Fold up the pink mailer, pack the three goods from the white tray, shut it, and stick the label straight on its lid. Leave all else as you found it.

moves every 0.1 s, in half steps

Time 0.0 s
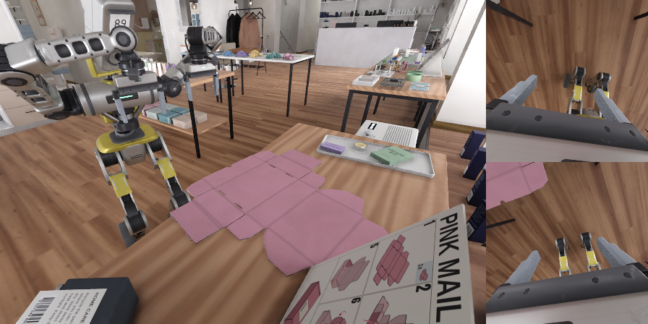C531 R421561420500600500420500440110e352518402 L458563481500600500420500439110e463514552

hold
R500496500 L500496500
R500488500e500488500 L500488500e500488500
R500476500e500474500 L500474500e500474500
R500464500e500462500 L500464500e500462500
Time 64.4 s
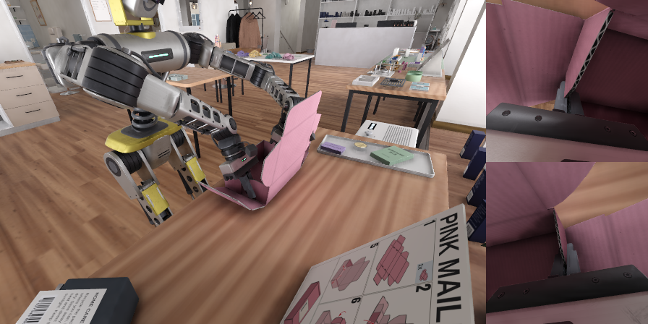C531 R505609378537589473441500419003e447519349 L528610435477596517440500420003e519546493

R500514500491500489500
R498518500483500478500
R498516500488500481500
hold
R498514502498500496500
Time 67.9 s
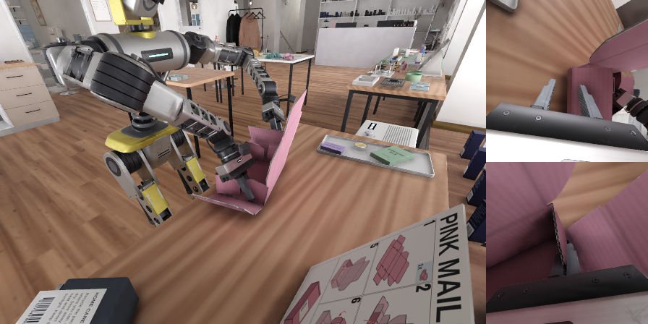C531 R504610378543582463439497421002e448521351 L533595443514570430450444434044e501534548

L525492410510504503500
R505512507503496492508 L528502416518504498500
L520510431525502491500
R505512505501494492508 L512518448531500486500
L504524465532500480500
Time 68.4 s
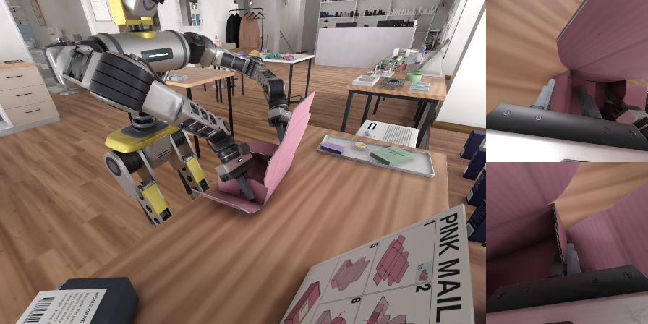C531 R504610378544582464439498421003e448521350 L537595426517581443445460427044e512544528

L502526480532500478497
L501534494534498478500
R504514501501498496500 L506538503534498478497
L507542509534498478500
L510554517536496477497
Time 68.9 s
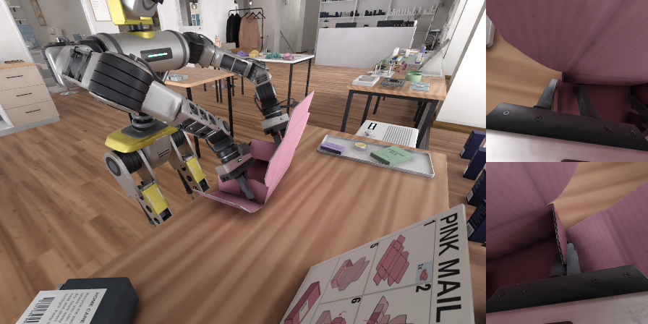C531 R505610378545582465440499420003e448521350 L536598423534586463440490421038e516547516

L514566529536496477500
L515576538534498478490
L517576540529496486490
L515574536524496497490
R506504499500500502500 L506506499500500502490
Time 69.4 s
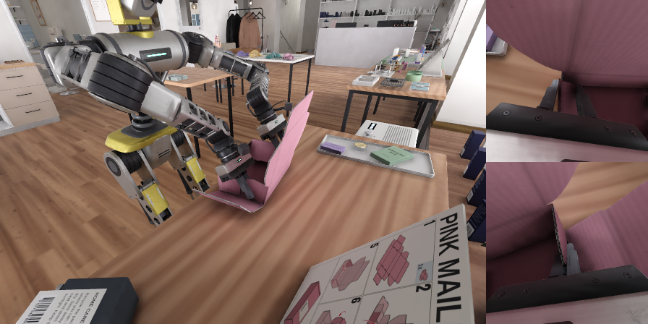C531 R504610379545582465440499420003e448521351 L537599424547583470440504420032e516548512

L506506499500500502490
L506506497504502500490
L500506502510504497490
R504504498 L500506500509506495490
L498508500510502497510
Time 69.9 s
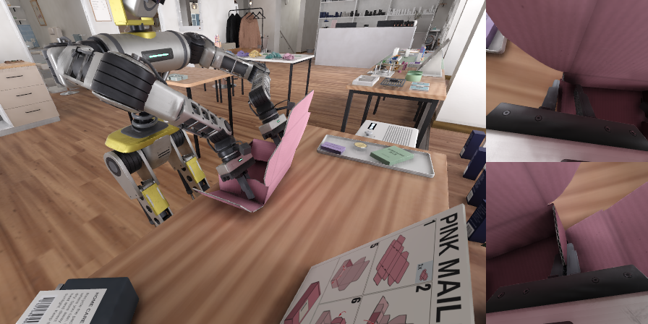C531 R505610379544583465440498420003e448521351 L538599423545583468442500419029e516548513

L494514503508492501507
L493524507509484505510
R506502497 L495540511513486508500
L498550514521494505500
L501554526528498499497
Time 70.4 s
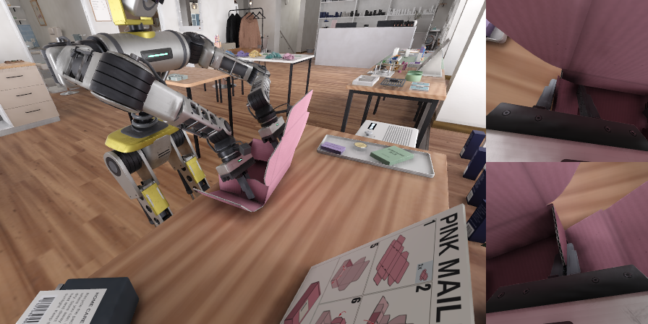C531 R505610379544583465440498420003e448521351 L536602423545586477449503414040e516550508

L502558536533498492490
L503556538528498495490
L500552534518498502490
L500550530507498509490
L499548524500500514490
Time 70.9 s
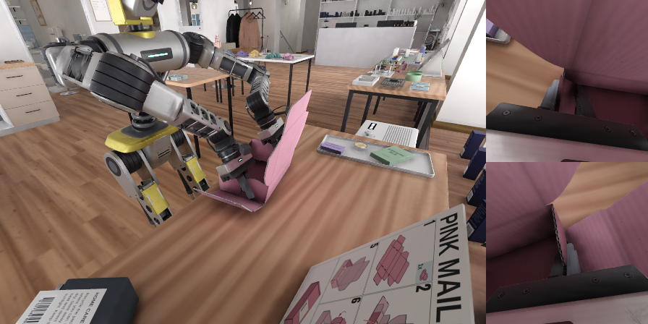C531 R505610379544583466441498419003e448521351 L536603425546586476449504414029e516550509

L499546524505500511490
L499544522513498506490
L499542522517498504490
L498540520517500504490
L496540521515502504490
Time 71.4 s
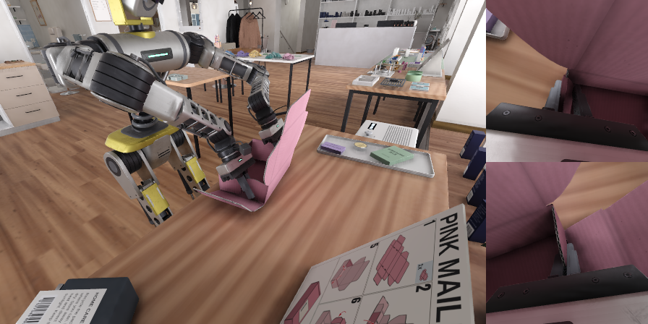C531 R505610379544583466441498420003e448521351 L537604426545586475450501413021e515550511

L496538519515502506490
hold
hold
hold
L496534515513502504492
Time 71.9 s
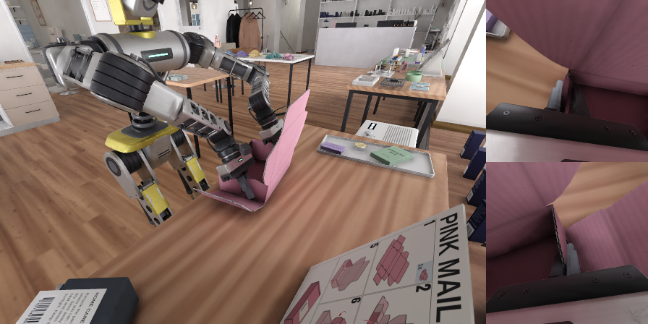C531 R505610379544583466441498420003e448521351 L537604426544586475450501413017e515550511

hold
hold
hold
hold
L497518510524502497510
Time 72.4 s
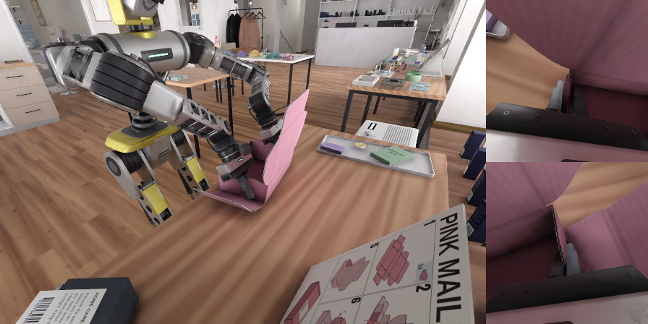C531 R505610379544583466441498420003e448521351 L537605426545586476450502413016e515550511

L499506510533502490500
L505498509527500489490
L505494505512500497490
L502498504497500504490
L502502504489500509500
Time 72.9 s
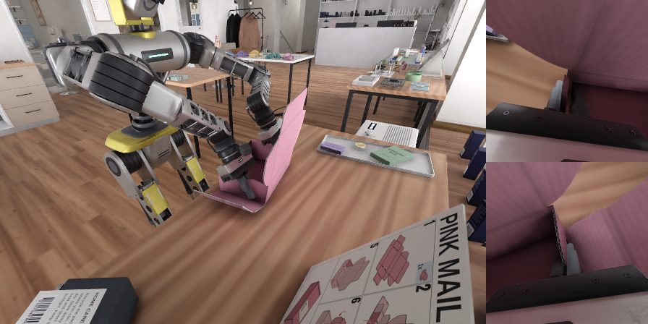C531 R505610379544583467441499419003e448521350 L537604427546587481449507414012e516550508

L503502506493500507500
hold
hold
hold
hold
R500488498498502498513 L502506502
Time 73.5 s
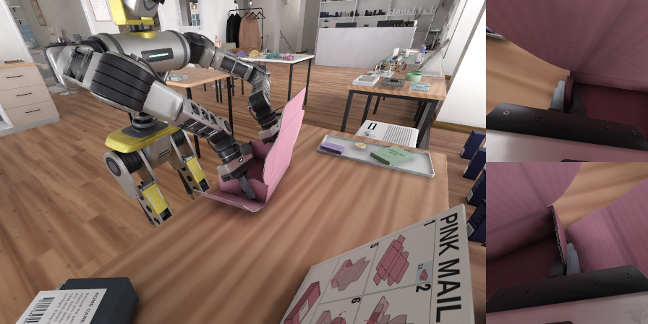C531 R505610379544583466441499419003e448521350 L537604427544587478449504414011e516550511

R500474498498500498512 L502510502
R498476500505494505500 L500508502
R494490501510488513500
R492498501510484515500
R494498501507488509500
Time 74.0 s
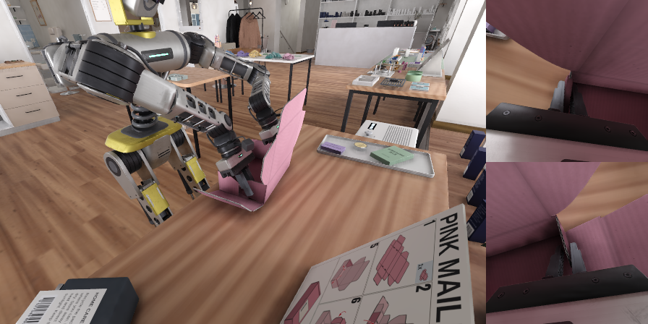C531 R504606379541587473447498415015e445516348 L537605427544587478449505414011e516550511

R498500500502496504500
hold
hold
hold
L500500500500500500500
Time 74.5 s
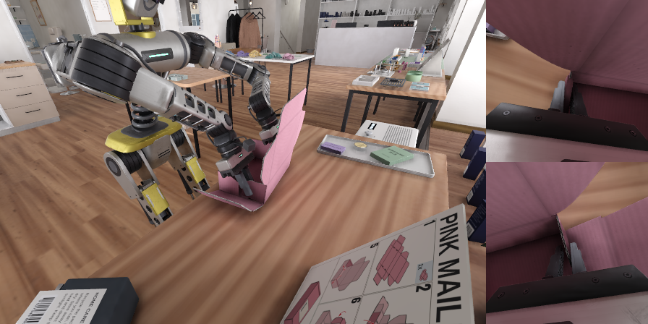C531 R504606379540588474448498414015e445515347 L537605427544587478449505414011e516550511

hold
R500500500
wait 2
R500458498505500495505 L500500498496498502494
R498416496513498490506 L500500498495494505494
R483406480517498488500 L498500500494496503494
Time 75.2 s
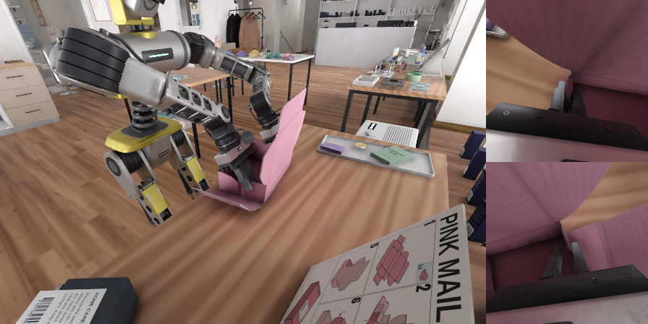C531 R503597378543588478449504414021e441510344 L537605427543587477451501413011e516550511

R467424464517498488500 L498500500498498500500
R451446446517500488500 L500500500
R442464435515500488500
R435476429515500488497e359522449
R433480430515498488494e348536462
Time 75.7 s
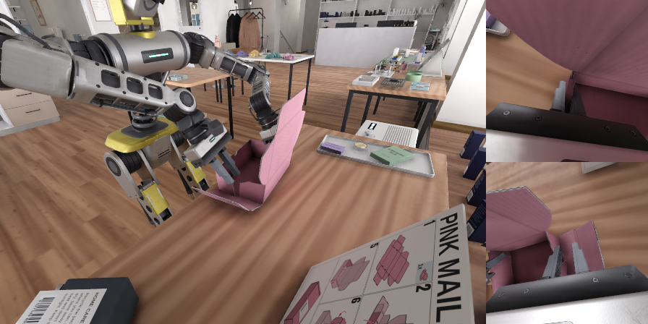C531 R492584366552585490451520415021e410506329 L537605427543587477451501413008e515550512

R427490434515498488500e340544477
R426500441515500488497e348544497
R431524460515500488500e376544509
R441548483513500490500e413542513
R463572507509502491500
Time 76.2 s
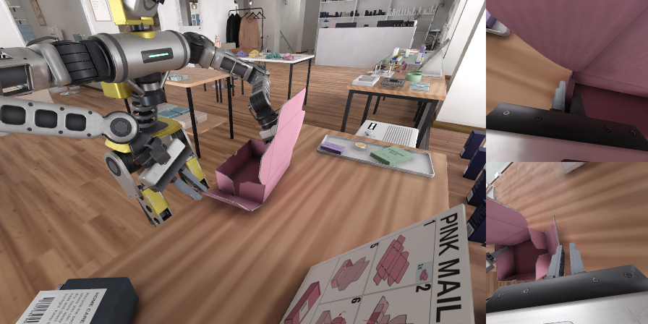C531 R472586352562578503455539419012e375518328 L537605427543587477451501413008e515550512

R481582529507502491500
R492570533507502493500
R493550525505502495500
R494542519503500496500
R496540519503500496500e506532503
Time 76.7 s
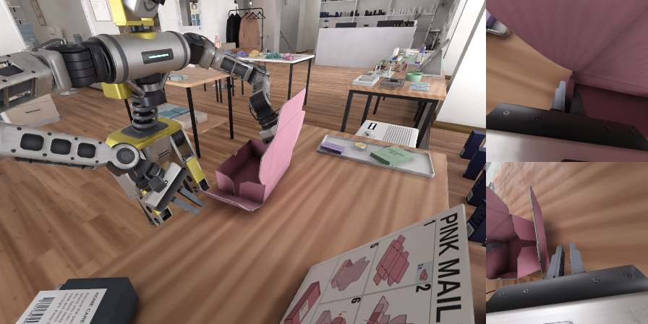C531 R469603359567574506457546422012e377525328 L537605427543587477451501413008e516550512

R503534528504500498500e505548507
R520522548506500497500e509566511
R532504563505500495506e518568512
R527470555507500495500e513536506
R523442539508500497515
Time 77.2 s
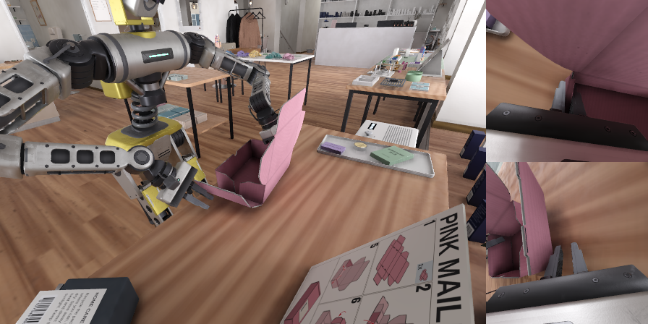C531 R474605371570571510458551425018e379539330 L537605427543587477451501413008e515550512

R532440530510500497500
R550454530510498499511
R570470526508496503500
R585480520505494505500
R585490516499494508500 L498500498500502500500
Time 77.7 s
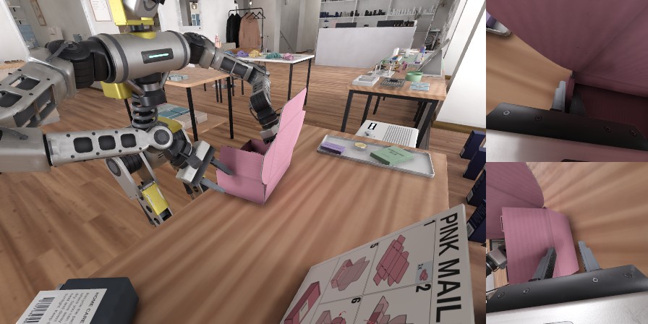C531 R489594378568571517460556427043e393539329 L537605427543587477452501412008e516550512

R576498513492496513500
R566506516482498516500
R553516520476498519500
R530524516472500520500
R511526507468500518500
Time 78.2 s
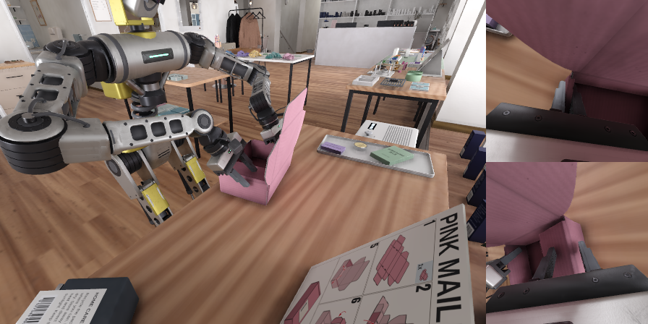C531 R504595382557582507455537419044e417539333 L537605427544587478453501412008e516550511

R502528502468502516500
R500532500468502516497
R498536498470500518505
R498540498472500518500
R498542496472500518500
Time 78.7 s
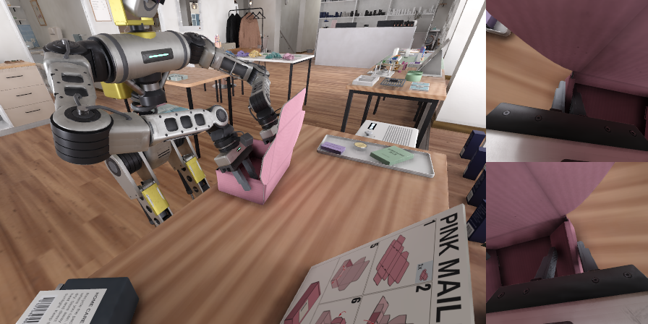C531 R504602382544588482451506413039e432539340 L537605427543587477452501412008e515550511

R495538495472500516483
R486526486479500507500
R481516490492498497477
R485510492505500491500
R494510499511502491500
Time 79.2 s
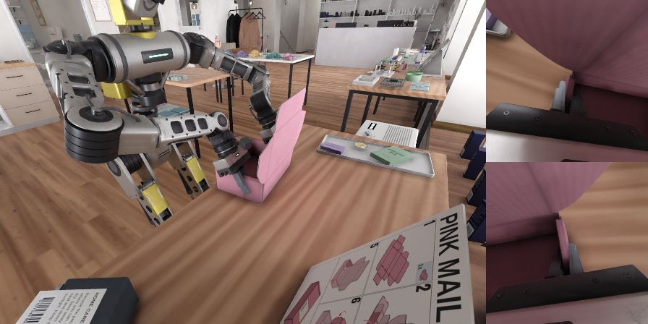C531 R501606380542587474452497412009e432540341 L537605427543587476450500413008e515550512

R498510500503502496500
hold
hold
hold
L502502500500498502507
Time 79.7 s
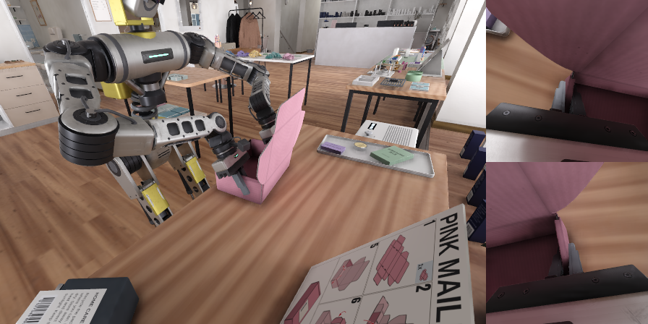C531 R501606379543587475451500413008e431541340 L537605427543587476451500413008e515550512

L500502502
R498510500 L491506509
R498510498500500500510 L478510517500498500500
R498506496500500500507 L470514520500500498500
R495504495 L470514520
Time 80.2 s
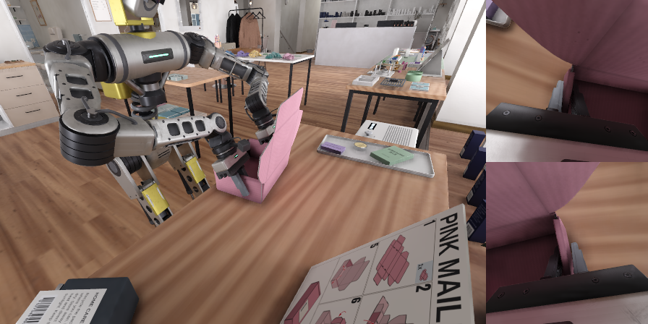C531 R501607380543587476452500412015e431541341 L533607429543587476451500413015e514551514

R497506492 L482512514502500498500
R497514494496502500500 L495512509504500498500
R497520492492502503500 L503514506508500497500
R495522491493500505500 L505518507508498497500
R495522491 L505522505506498497500
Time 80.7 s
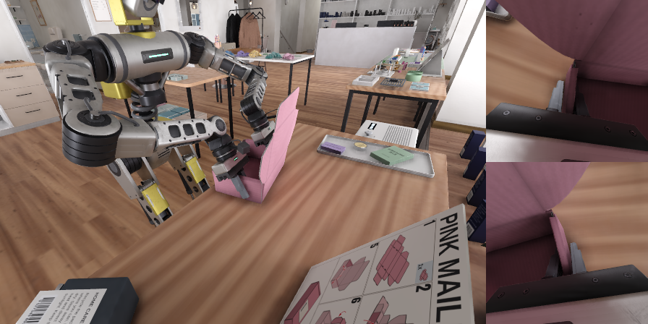C531 R501609379543586473452496412015e432542341 L530609432545586478451503413015e514552514

R495528493 L505528505
R497534492 L505534505
R497540492 L505540505
R497538490
L505538505
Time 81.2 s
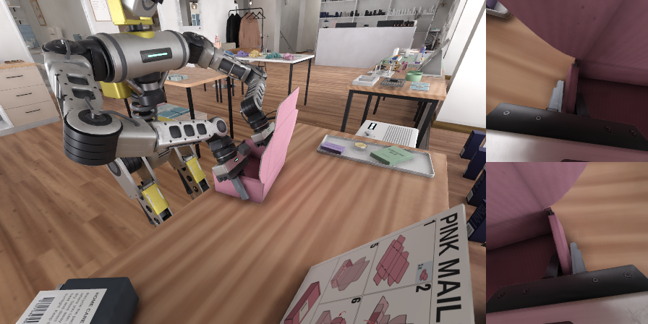C531 R501610379541587474452496412015e433542342 L530610432544587479451504413015e514552514

R497534490496502499500
R499534490
L507532505501500494500
hold
hold
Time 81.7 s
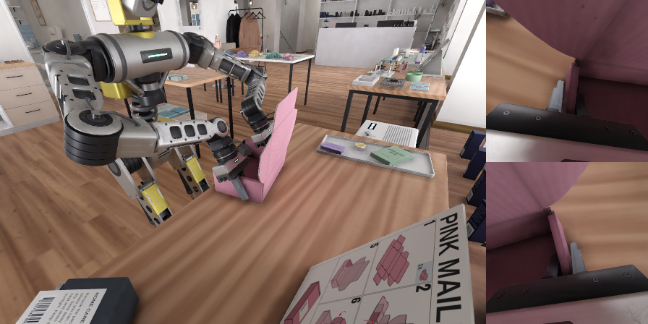C531 R500610379540588474452496412015e433542342 L530610432544588480451504413015e514552514

hold
hold
hold
R498508498501500494507 L496508502496498497507
R497488504505498491500 L486488500492496499500
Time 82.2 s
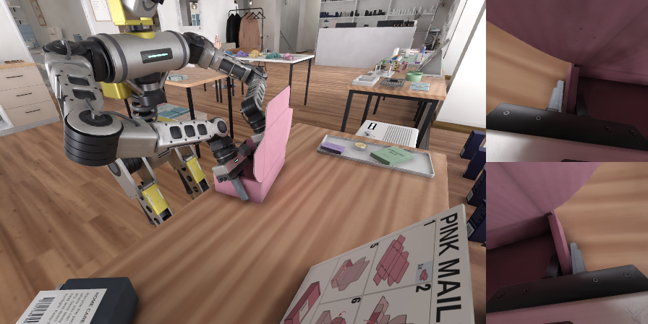C531 R500610379540588475452497412015e432542341 L529610432543588479451503413018e514552514

R499484504503498490500 L487484496
R500488502 L495488495493500495500
L500496498
L502500500
hold
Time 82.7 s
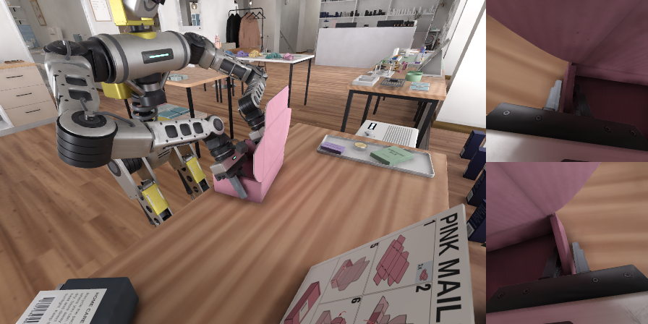C531 R500608380544587476453500412022e430541340 L528608432544587476452500412022e513552516

hold
hold
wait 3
R494504503500492500500 L479502511500492500500
R489506507500486500486 L462504519500484500486
R491506505500488500500 L470506516500488500500
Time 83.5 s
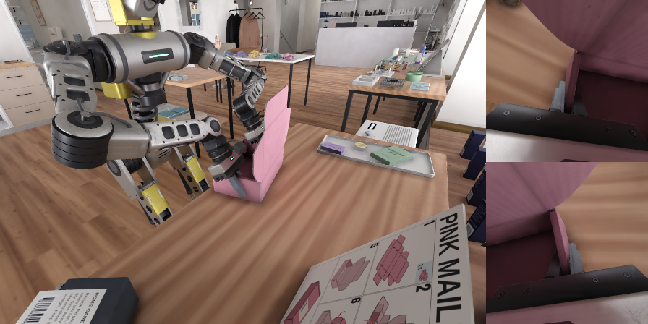C531 R498608381545587479458500409010e429541339 L523608434546586480459500409009e513554516

L489506505
R502504500
R502498498 L496502499
R495468493500504500500 L495470491500504500500
R486430486500508500500 L492434481500508500500
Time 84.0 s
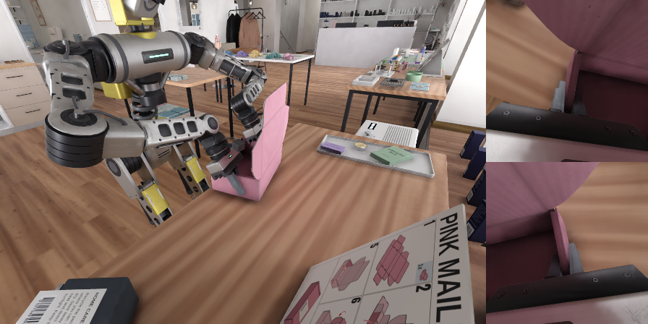C531 R497604380546587479459500409009e428540338 L522604433546586479459500409009e513554515

R477412479500510500500 L490414469500512500500
R471412475500514500500 L487414463500514500500
R468414472500514500500e473450477 L487414459500514500500
R469420474500514500500 L485422462500514500500
R480448484 L491450475
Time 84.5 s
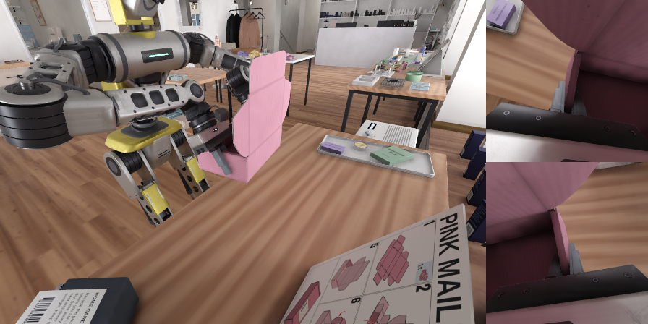C531 R489583374543587475450500413009e421528332 L519582424544586475450501413009e518546506

hold
hold
R502500500
L498500498 B501500500
B509500500
B524500500
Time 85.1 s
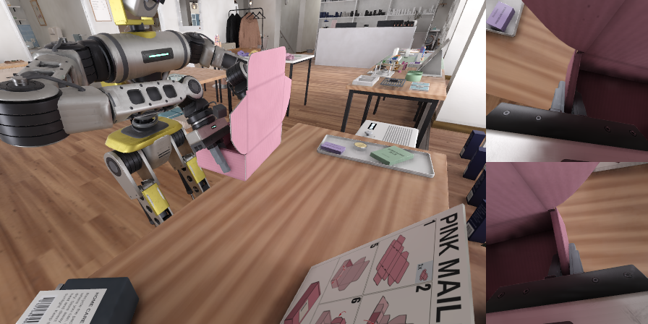C531 R489581373543587474450500414009e421527331 L520581423544586475450501414009e520545504

B540500500
L503504496500502502500 B550500500
B552500500
B546500501
B534500501
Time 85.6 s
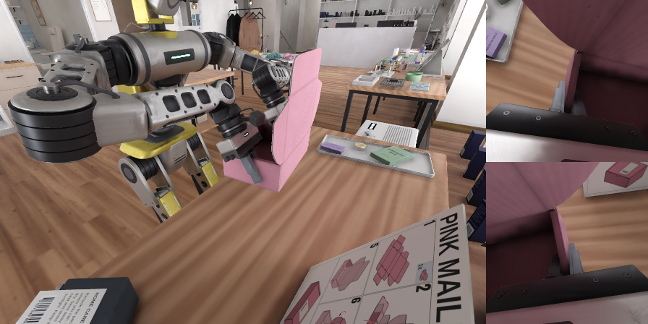C531 R511582360543587475450500414009e442527318 L541582411543587475450501414009e540545492

B517500500
R498496502500502498500 B504500495
L494498503 B498500484
B498500469
L500502498500502500500 B499500455
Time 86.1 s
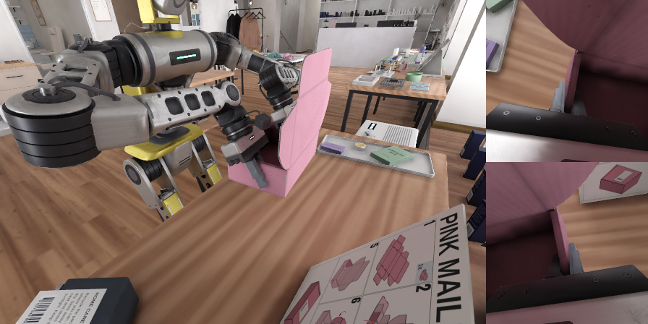C531 R510582355542587473446500416009e440527316 L543581404542587473446500416009e546545485

L498502496 B500500444
B501500435
R500500500 B501500429
L498500498 B500500425
B500500425
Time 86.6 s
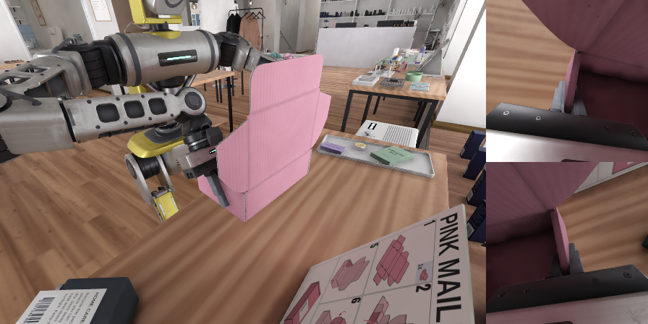C531 R488582339534587463427500432009e410527319 L531582379535587464427501432009e554545456

B500500429
B500500435
B500500444
B500500455
R504498500 B500500468
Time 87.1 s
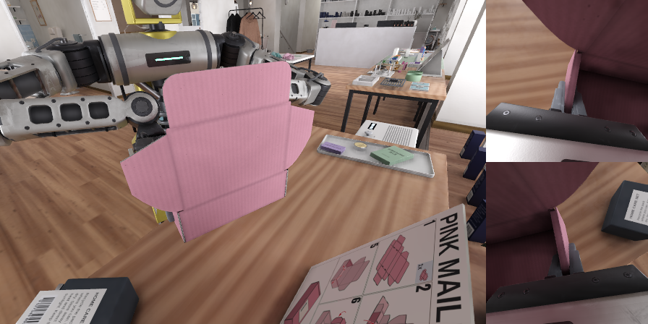C531 R463582330525587457413500450009e383527328 L515581359526586457413501450009e554545429

L500500502 B500500483
hold
R506498501
L500502502
hold
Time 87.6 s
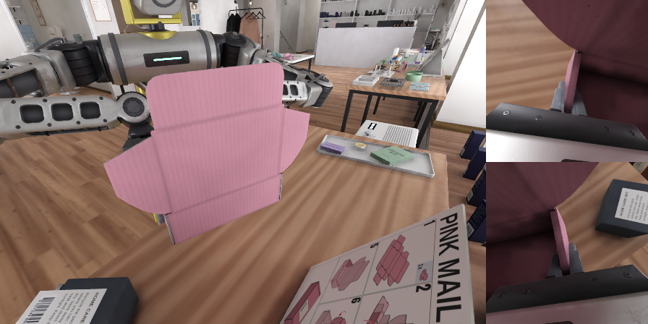C531 R461582329524587456412500452009e380527329 L513581357524586456412501452009e554545426

R502500500
L498500500
hold
hold
R500500500500500500500 L500500500500500500500
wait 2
R508534487 L508536487
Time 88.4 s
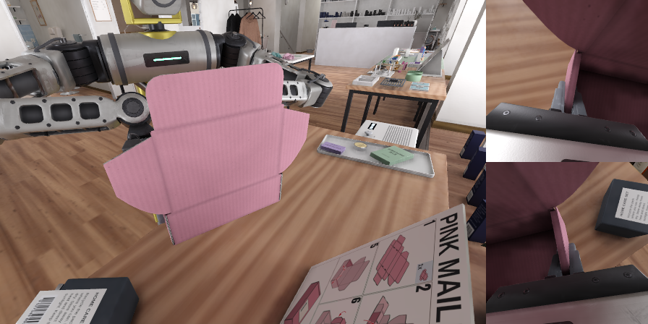C531 R461582329524587456412500452009e380527329 L513581357524586456412501452009e554545426

R517570472 L515570472
R520586465500502500500 L518588466
R518582466 L516584466500502500500
R517572472 L513576472
R513562476 L509564479
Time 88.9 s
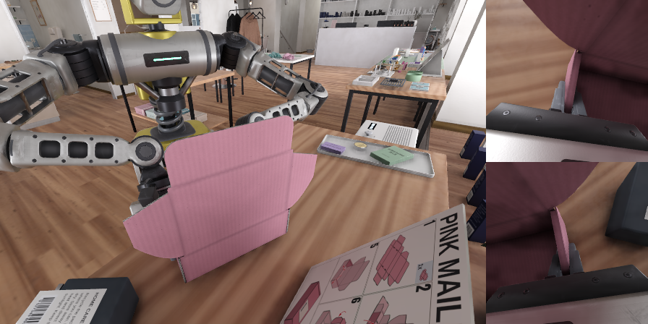C531 R465602322524587456412500452009e384536330 L517602349524587456412500452009e552552427

R508546485 L504548487500502500500
R503530494500502500517 L499532494500502500517
R502514498 L498516498
R500504500
L502500500
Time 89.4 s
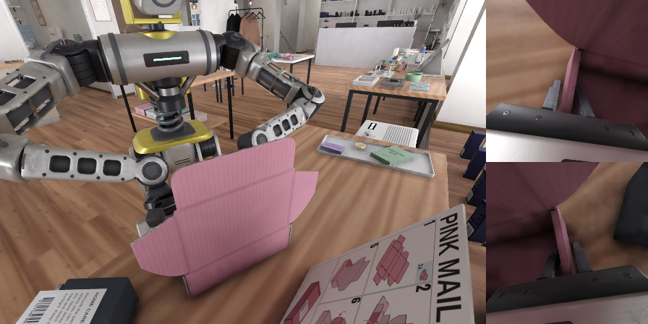C531 R466609320524587456412500453026e386539331 L518609347524587456412500453026e550554427

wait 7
R500498500
hold
hold
hold
R500454500 L500454500
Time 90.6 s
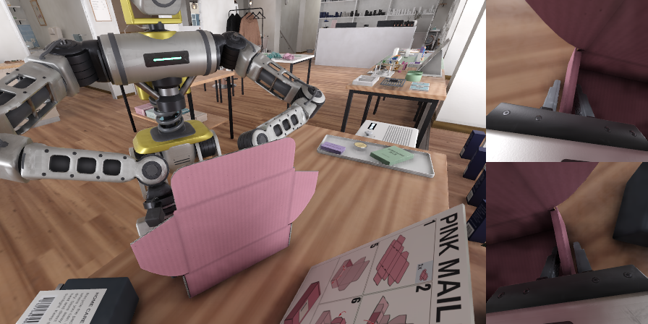C531 R466609320523587456412500453026e386539331 L518609347524587456412501453026e550554427

R500410500 L502410502
R494394499500502500500 L512396517500500502500
R488408498504508500500 L527416537504496503505
R483432496510518497500 L546450559506494503500
R479458496514528496500 L558484579506492503507
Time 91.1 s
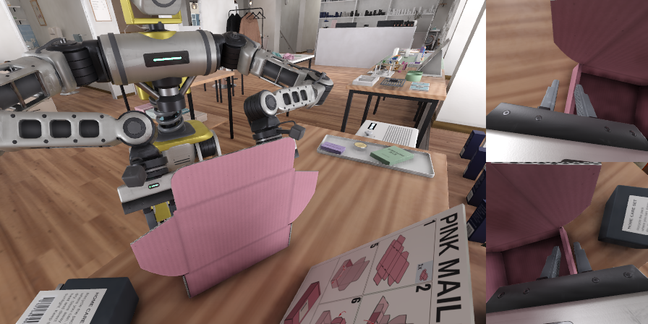C531 R464586319522588457409503459026e382528329 L523588354523588459413500451031e557544432

R475472497516532496500 L566502591509492505500
R471474495518534496500 L568504590509492505503
R469474494518534496500 L568502590509490505500
R469474496518532496500 L568502590509490505504
R471474495518532496500 L568502590509490507500
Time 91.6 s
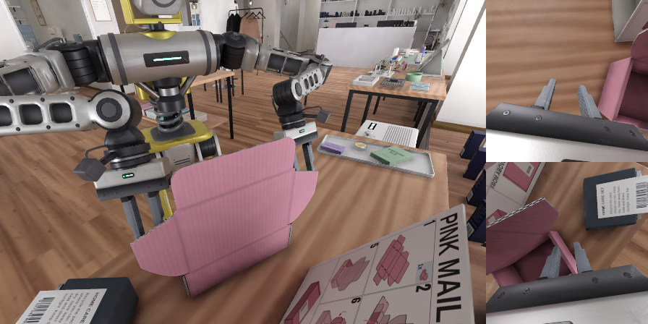C531 R456579318514593466401511489026e377526330 L541588378522592467417500444043e563535460

R471474495518534496500 L566504591509492507504
R475474493517534494500 L566504591509492505500
R477474493518534496500 L565502589509492505504
R479474493518532496500 L567502588509490507500
R483474492518532496500 L568502590509490507504
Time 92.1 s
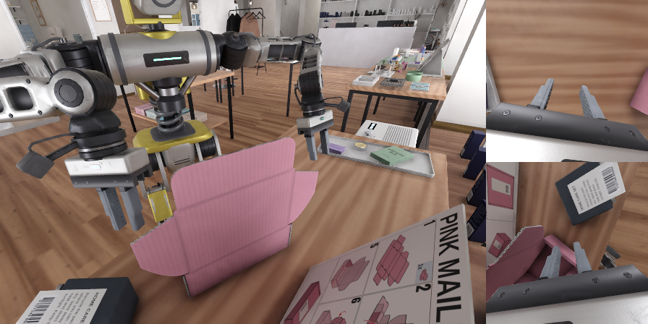C531 R450572316510597478403514521026e372523331 L559589402519595476422500438051e559520485

R485474492516532496500 L566502593509492505500
R489472489516534496503 L566502591509492505504
R492470487518534496500 L568502590507490507500
R496468484518532496500 L567502588507490507504
R500468484517532494500 L566502591509492507500
